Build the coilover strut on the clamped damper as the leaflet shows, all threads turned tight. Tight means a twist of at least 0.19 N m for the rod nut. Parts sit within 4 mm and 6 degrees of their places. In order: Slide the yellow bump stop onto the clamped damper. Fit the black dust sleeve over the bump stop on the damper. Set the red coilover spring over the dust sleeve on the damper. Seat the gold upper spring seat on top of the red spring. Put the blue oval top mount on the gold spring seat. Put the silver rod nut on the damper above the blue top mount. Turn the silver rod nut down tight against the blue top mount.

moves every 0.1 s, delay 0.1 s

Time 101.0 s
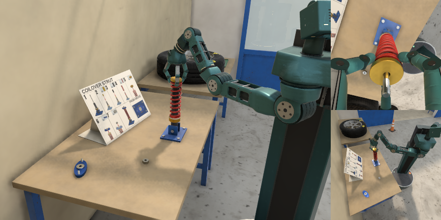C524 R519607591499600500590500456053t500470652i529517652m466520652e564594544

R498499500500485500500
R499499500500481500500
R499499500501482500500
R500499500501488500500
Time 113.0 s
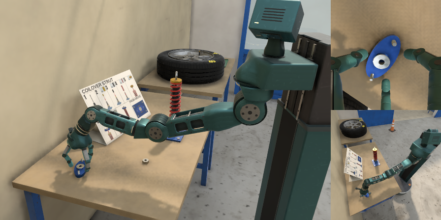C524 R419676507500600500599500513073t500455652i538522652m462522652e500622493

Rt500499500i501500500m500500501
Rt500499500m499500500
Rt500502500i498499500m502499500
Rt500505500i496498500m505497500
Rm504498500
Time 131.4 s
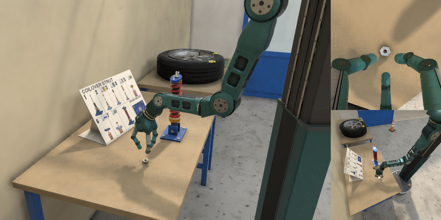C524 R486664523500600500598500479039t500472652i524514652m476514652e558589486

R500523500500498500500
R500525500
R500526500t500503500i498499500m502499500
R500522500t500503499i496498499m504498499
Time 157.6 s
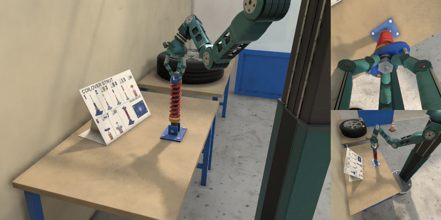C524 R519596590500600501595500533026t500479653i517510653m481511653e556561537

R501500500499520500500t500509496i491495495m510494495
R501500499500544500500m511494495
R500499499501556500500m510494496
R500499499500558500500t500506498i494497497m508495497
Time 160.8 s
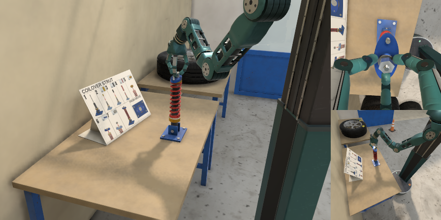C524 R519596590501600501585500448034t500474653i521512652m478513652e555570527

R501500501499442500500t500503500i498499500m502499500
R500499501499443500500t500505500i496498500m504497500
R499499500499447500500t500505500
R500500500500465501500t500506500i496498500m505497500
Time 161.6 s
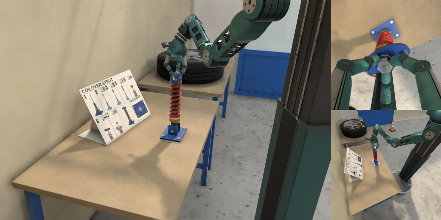C524 R519596591500600501600500509026t500477652i516509653m480511652e556564534

R499500499500559500500t500502499i499499499m502499499
R499500499500558501500t500501500i500500499m501499500
R499500499501553501500t500499500i501500500m500500499
R499500500501535500500t500498500i501501500m499501500
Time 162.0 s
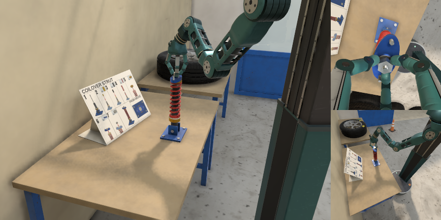C524 R519596590500600500575500434027t500477652i517510653m480512653e555571526

R498500500501512500500t500497500i502501500m498501500
R499500500500481499500m498501500
R500500500500456499500t500499500
R501500500500444500500m500500499
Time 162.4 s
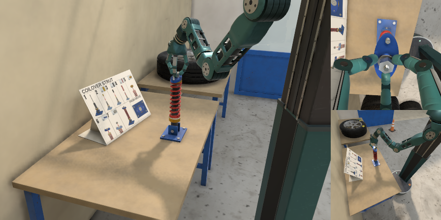C524 R519596590501600500585500448032t500475652i519511653m478513652e555570527

R501500500500442500500t500502500i497498499m503499500
R500499501500442500500t500504500i495497499m504498500
R499499501500446500500i495497500
R499500500499465501500t500504500i500500499m501499500
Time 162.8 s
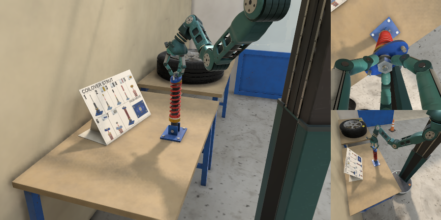C524 R519596591501600501597499526027t500477652i517510653m480512653e556562536

R500500499499489501500t500502499i497498498m503498498
R501500499500520500500t500505498i493496496m508495497
R501499500500544500500t500506497i490494495m510494495
R500499499500556500500i491495496m509495496
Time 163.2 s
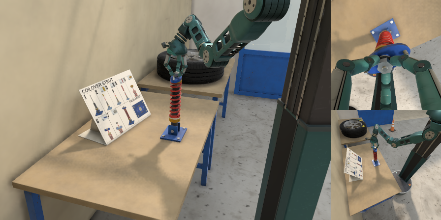C524 R519596591500600500600500508024t500479652i515509652m481511652e556564534

R500499499500558500500i493496497m507496497
R499499499501558500500t500502499i498499499m502499499
R499499500501553501500t500499500i501500500m499500500
R499499500501535501500t500498500i501501500m499501500
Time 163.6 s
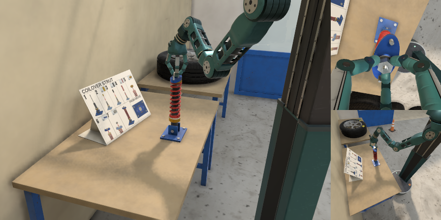C524 R519596590500600500575500434025t500479652i516509652m481511652e555571526

R499499500501512500500t500497500i501501500m498501500
R499500500500481499500i501501500
R499501500500456499500i501500499
R500500501500443499500
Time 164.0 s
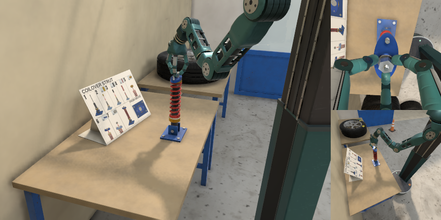C524 R519596590500600500585500448030t500476652i518511652m479512652e555570527

R501500500500442500500t500501500i498499500m502499500
R501499500500442500500t500503501i497498501m503498501
R500500500500446501500
R499499501499465501500t500499500i501501500m504498500
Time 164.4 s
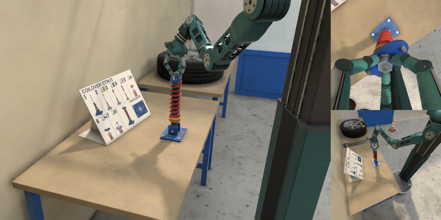C524 R519596590500600501597499526027t500477653i517510653m481511653e556562536

R500500500499489500500m505497500
R500500500500520500500t500502499i497498498m503498498
R500500500500544500500t500507498i491495497m508496496
R499500499500556500500t500512496i486492494m512493493
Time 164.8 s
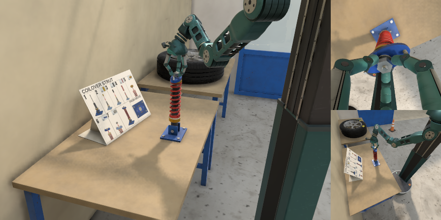C524 R519596591500600500600500509025t500477652i516509652m482510653e556564534

R499499499500559500500t500509497i489494495m511493494
R499499500501558501500t500502499i498499499m504498499
R498499500501553501500t500498500i502501500m499501500
R498499500501535500500t500496500i503502500m498501500
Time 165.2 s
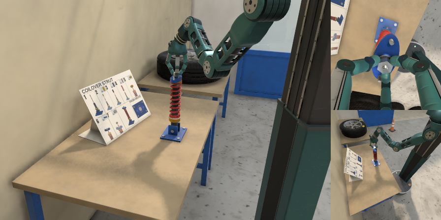C524 R519596590500600500575500434025t500478652i516509652m481511653e555571526

R498499500501516500500t500496500i503502500m498501500
Rm498501500
Rt500500501
Rt500501500i501500499
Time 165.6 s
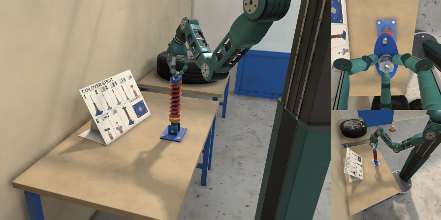C524 R519596590499600500565501424032t500475652i519511652m479512653e554572525

R501500500
hold
Ri502501501m499501500
Rt500499500
Ri502501501
Rm500500499
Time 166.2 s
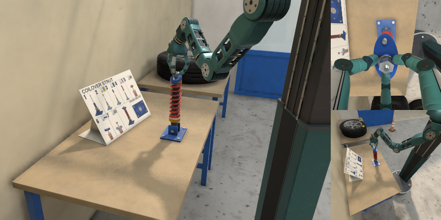C524 R519596591500600501566501425034t500475652i522512652m478513652e554572525

R500500500
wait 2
R500500500500477499500
R501500500500454499500
R501500500500442500500
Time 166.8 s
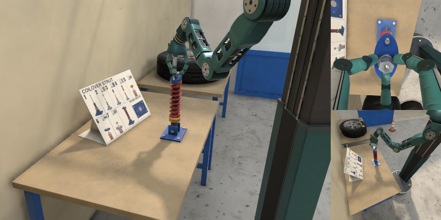C524 R519596590501600501585500448034t500475652i522512652m478513652e555570527

R501500500499442500500t500502500i498499500m502499500
R500500501499442500500t500504500i496497500m504498500
R499500501500447501500
R500499500500465501500t500499500i495497500m504498500
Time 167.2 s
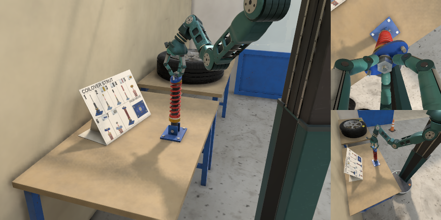C524 R519596591500600501597499526029t500477652i519511653m480511652e556562536

R500499500500489500500i495497500m500500501
R501500500499520500500m499500500
R500500500500544500500i495497500
R500500499500556500500i499499499m502499499
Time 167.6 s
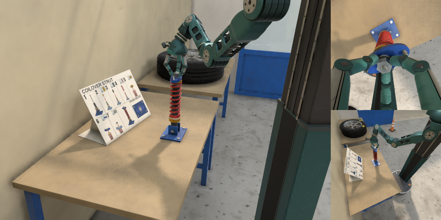C524 R519596591500600500600500508027t500475652i515509653m480512653e556564534

R499500498500558501500t500502499i496498498m505497498
R499500498500559501500t500502500i499499498m504498499
R498499499501554500500t500500501i503502499m501500499
R497499500501535500500t500498501i506504500m498501500
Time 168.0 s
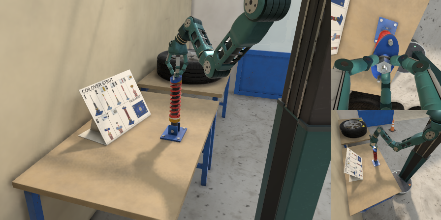C524 R520596590500600499576500435027t500476652i516509653m480512653e555571526

R497500500501512500500i506504499
R499500501501482500500i505503500
R501500500500457499500i502501500
R502499501500444500500
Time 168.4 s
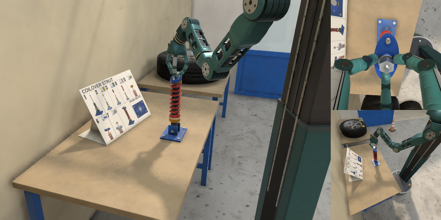C524 R519596590501600500585500448035t500474653i522513652m478512653e555570527

R501500500500441500500t500504500i498499500m503498500
R500500501500442500500t500506500i496497500m505497500
R499500500500447500500
R499499500499465501500i496497500m501499500
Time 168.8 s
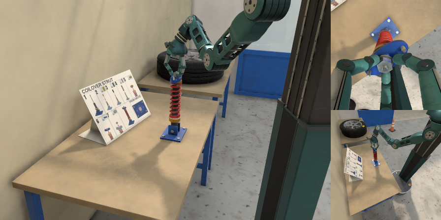C524 R519596590501600501597499526029t500478653i519511653m480512654e556562536

R500500500499489501500t500500499i495497500
R501500501500519500500
R501500500500544500500t500505498i497498498m507496497
R500500499500556500500t500510497i493496496m512493495
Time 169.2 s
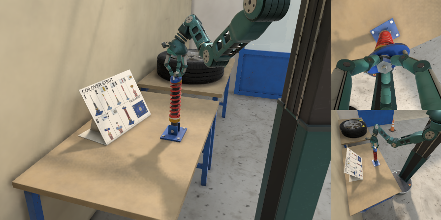C524 R519596591500600500600500509025t500478652i515509653m480511653e556564534

R499500499500559500500t500508497m510494495
R499500500501558500500t500501500i498499500m501499500
R499499500501553501500t500497500i501501501m497502501
R499499501501535501500t500496500i502501501m496502501
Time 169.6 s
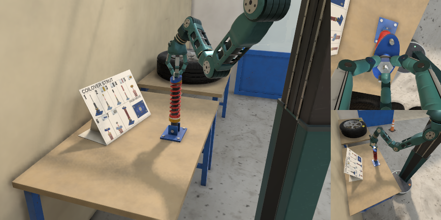C524 R519596590499600500570501429026t500479652i516509653m480512654e555571526

R499500501500512500500t500495500i502501500m496502500
R500501500500480499500t500496500i502501500m497502500
R501501499500456499500t500497500i503502500m497502500
R501500500500444500500t500499500i503502500m498501500
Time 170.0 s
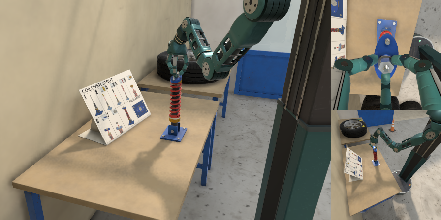C524 R519596590500600500585500448033t500474652i518511653m477513654e556570527

R500500500500441500500t500503500i497498500m505497499
R500499501500442500500t500505500i495497500m507496499
R500499500500446500500t500505500
R500499500499465500500t500501500i495497499m506497499
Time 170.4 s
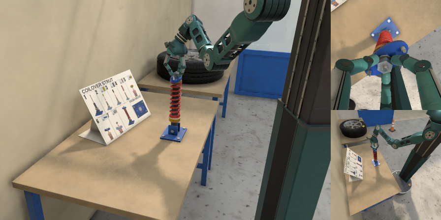C524 R519596591500600501597499526026t500477653i516509653m481511653e556562536

R500500500499489500500t500499500i495497500m501500500
R500500500500520500500t500504498i494497497m506497497
R500500500500544500500t500508497i491495495m510494495
R500500499500556501500
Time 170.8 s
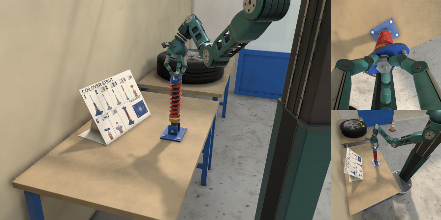C524 R519596591501600500600499508023t500478652i514508653m482510653e556564534

R499500499500558501500t500506498i494496497m508496497
R499499499501558500500t500501499i498499499m502499499
R498499500501553500500t500498500i501500500m499500500
R498499500501535500500t500498500i501501500m499501500
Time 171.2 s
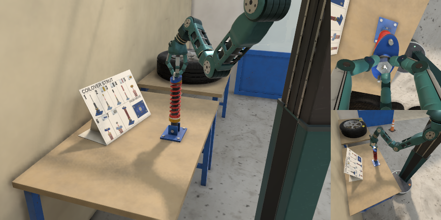C524 R520596590500600500575500434025t500478652i515509653m481511653e555571526

R498500500501516500500t500497500i501501500m499501500
R499500500t500497501i501501500m498501500
Rt500496500i502501499m497501499
Rt500499500
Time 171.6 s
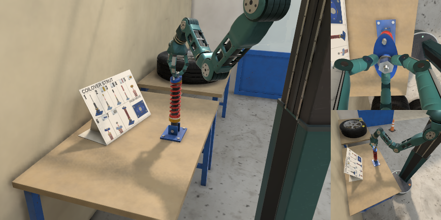C524 R519596591500600500565500424031t500474653i518510653m478512653e554572525

Rt500501500
R500500500i502501500
Rt500501500i504502500m501500500
R500500500500488500500
R501500500500465500500
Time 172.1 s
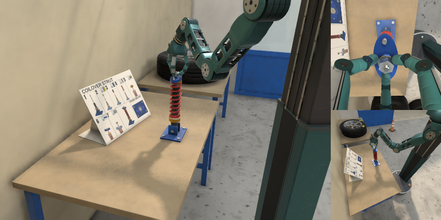C524 R519596590500600501566500425033t500475652i520512652m477513652e554572525

R501500500500448500500
R501500501500442500500
R500500501500442500500t500505500i496498500m504498500
R500499500499443500500
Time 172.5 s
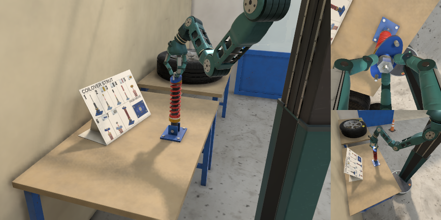C524 R519596591501600501600499497033t500476652i522513652m478512652e556566533

R499499500499455500500t500505500i496497500m504498500
R500499500500475500500t500499500i496497500m504497500
R501500500500504500500i496497500m501500500
R501500500500534500500i496497500
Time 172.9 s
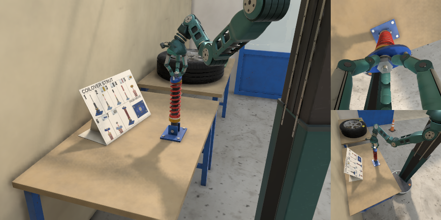C524 R519596591500600501594499534026t500477653i516509653m481511653e556561537

R500500500500552501500i495497500
R499500499500558501500t500504499i498499499m504498499
R499500499500558500500t500502499i499499499m503499499
R499500499500558500500t500499500i501500499m501500500
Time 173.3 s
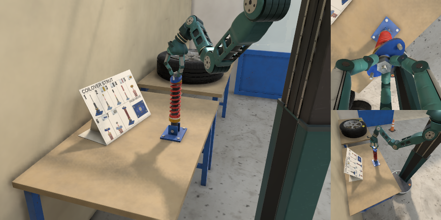C524 R520596591500600500595500468026t500477653i515509653m480511653e556569529

R498500500501546500500t500498500i501501500m499500500
R498500500502525500500t500497501i502501500m499501500
R499500500501496500500t500497500i502501499m499501499
R500500500500467500500t500496500i502501499m498501499
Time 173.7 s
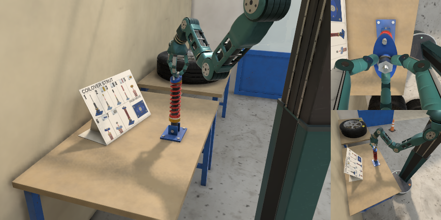C524 R519596590500600501567500426031t500475653i518510653m479512654e555572525

R500500501500449499500t500499500
R500500501500442500500i502501500
R500500500500442500500t500507499i496498500m505497500
R500499500500443500500m505497500
